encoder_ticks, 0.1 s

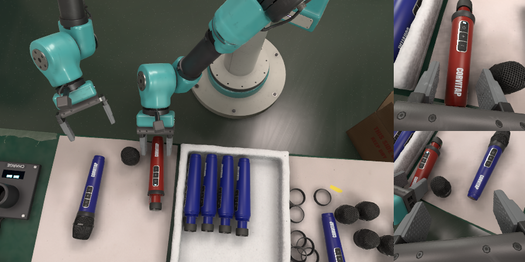R joints 7 48 100 -95 -25 -144, 774 -167 889, 49 61 -62, 80 -60 4, 94. L joints -19 66 101 -119 58 -32, 736 -12 803, 73 36 -58, 43 -90 0, 56. Camera 893 179 1664, -28 -13 -95, -45 89 1
2123,2598,3186,963,1766,405,94,1829,2802,3201,693,2712,1683,56

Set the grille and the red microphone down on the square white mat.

2123,2598,3186,963,1766,405,94,1811,2763,3243,692,2707,1681,56
